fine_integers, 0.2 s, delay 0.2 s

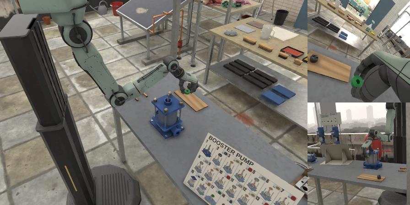R 647 147 185, 3 0 -100, 100 8 3, 29, tips 19 31 148, 31 78 150, 8 79 149, -14 52 68. Base. Camera 222 -912 1049, 15 74 -65, 98 -19 0
64731,14674,18527,21133,22984,335,2898,1913,3079,14838,3120,7834,14979,835,7938,14925,-1421,5189,6758,0,0,0

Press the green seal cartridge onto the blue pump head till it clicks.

58689,10582,24719,20000,24061,245,1403,2213,4878,14438,2974,6915,14716,806,7193,14662,-1424,5197,6760,-1,0,1
